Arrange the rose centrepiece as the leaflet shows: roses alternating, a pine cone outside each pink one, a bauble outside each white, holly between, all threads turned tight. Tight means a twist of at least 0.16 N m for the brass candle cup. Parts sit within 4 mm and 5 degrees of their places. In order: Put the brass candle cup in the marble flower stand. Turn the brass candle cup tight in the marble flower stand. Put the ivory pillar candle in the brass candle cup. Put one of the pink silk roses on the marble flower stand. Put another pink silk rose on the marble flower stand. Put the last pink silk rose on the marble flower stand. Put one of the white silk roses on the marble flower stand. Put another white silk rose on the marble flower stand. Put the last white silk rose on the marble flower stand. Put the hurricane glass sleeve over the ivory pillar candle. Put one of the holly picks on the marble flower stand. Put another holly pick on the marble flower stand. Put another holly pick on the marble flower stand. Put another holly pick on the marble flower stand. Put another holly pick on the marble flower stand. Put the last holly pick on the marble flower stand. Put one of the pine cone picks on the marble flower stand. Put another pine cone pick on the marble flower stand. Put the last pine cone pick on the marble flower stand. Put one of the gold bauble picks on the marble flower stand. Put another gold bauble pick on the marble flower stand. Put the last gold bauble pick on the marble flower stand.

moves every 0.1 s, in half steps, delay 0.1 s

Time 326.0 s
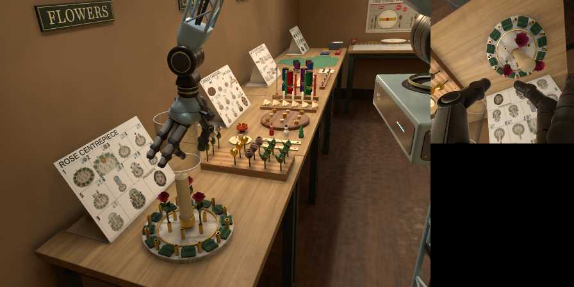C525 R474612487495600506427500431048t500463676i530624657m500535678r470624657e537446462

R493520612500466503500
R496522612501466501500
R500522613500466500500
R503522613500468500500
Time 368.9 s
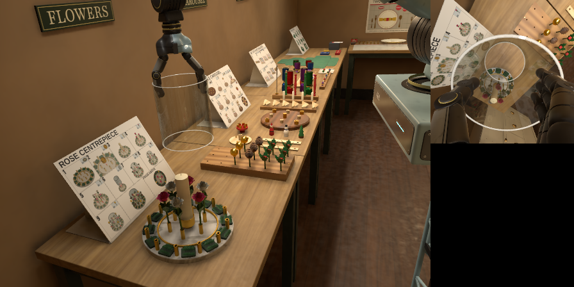C525 R465573519500600500598500518119t500440680i530578680m500582678r470578680e534445443

R504478408499502499500
R500476409500504500500t500445479
R499478408r500542477
R496478408500502497500
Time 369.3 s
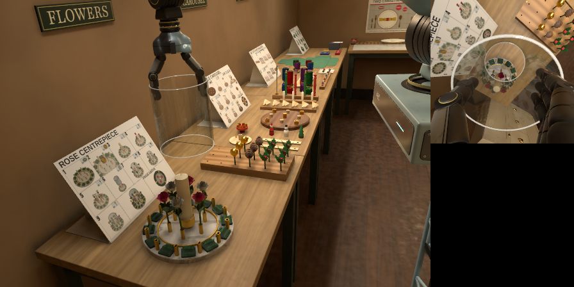C525 R466570503499600500599501516122t500436681i530578680m500581678r470578680e538441434

R496482408500502497500t500448479
R496484408499502499500t500448479
R497490410499502499500r500543477
R496496414
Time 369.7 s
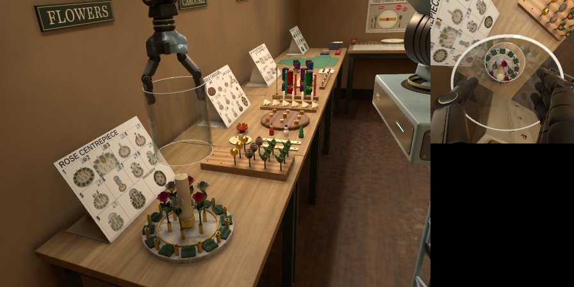C525 R465567482500600500599500514123t500435681i530578680m500581678r470578679e544436422

R496508419t500450479
R497522436500500500500t500451479r500544477
R500532456
R501540479
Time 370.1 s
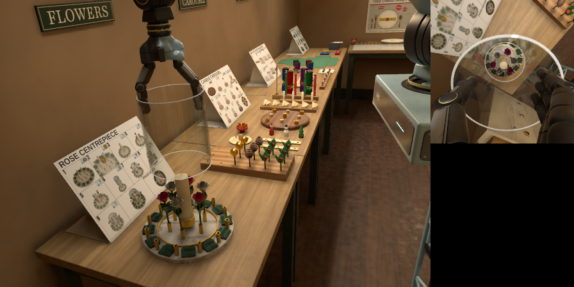C525 R464571467500600500599500513120t500437680i530578680m500581678r470578679e544437415

R500540492
R500532500
R501518501t500447480
R503506500r500544476
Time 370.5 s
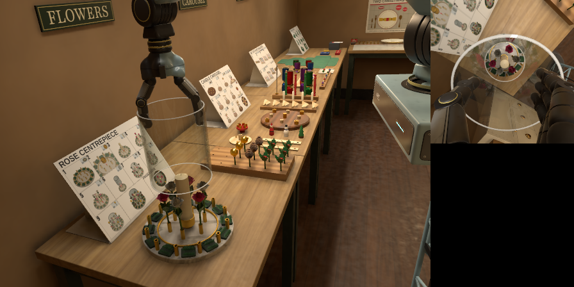C525 R464580465500600500599500514119t500439680i530578680m500581678r470578680e540440415

R501500499t500446479
Rt500447479
Ri500542477
hold
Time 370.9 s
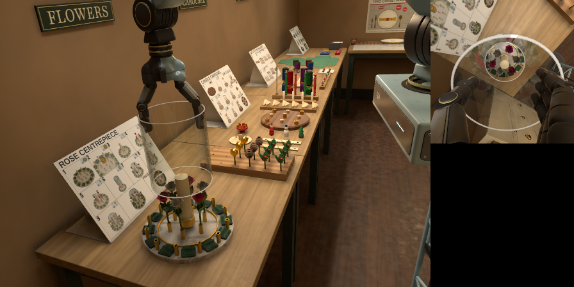C525 R464581465500600500599500514120t500438680i530578680m500581678r470578679e540440415

hold
R501500501i500543477
R502510504497500500500
R502522504i500544477
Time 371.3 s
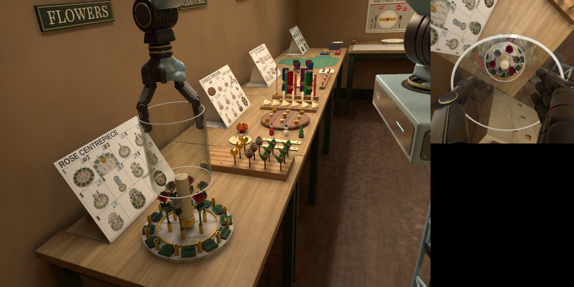C525 R464582465500600500599500514120t500437681i530577679m500581678r470578679e540440415

R500530506499502501500
R500542503
R500552500
R503568500i500544476
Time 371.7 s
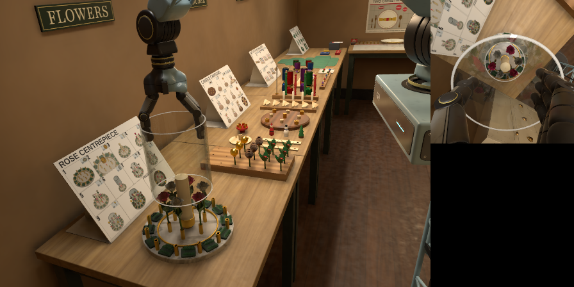C525 R464592466499600499599501513120t500437681i530578680m500581678r470578679e535445417

R501576501i500545476
R501580501
R500574500r500545476
R503566500
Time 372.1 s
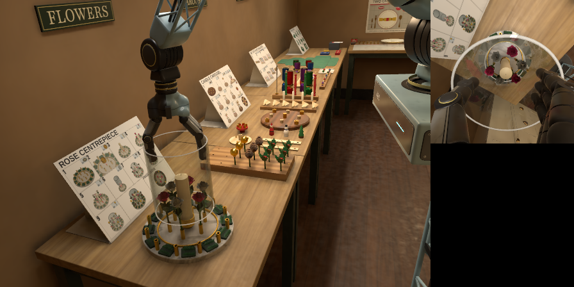C525 R464607466499600499599501513120t500437681i530578680m500581678r470579679e528451419

R501554499i500545476
R501542501
R500530500r500544476
R500520500
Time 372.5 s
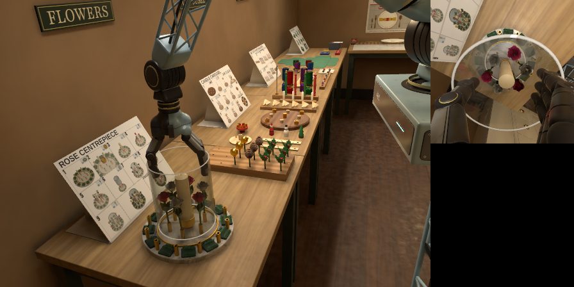C525 R463619466499600499599501513120t500438681i530579679m500581678r470579679e522459422

R501512499
R503508500r500543476
R501508501
R501504501
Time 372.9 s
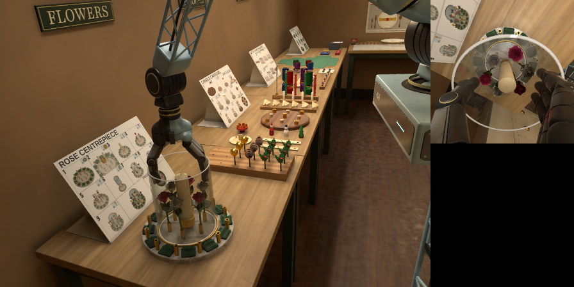C525 R464623466499600499599502513120t500438681i530579679m500581678r470579679e520462423

R501506501499500499500
hold
Ri500543476
hold
hold
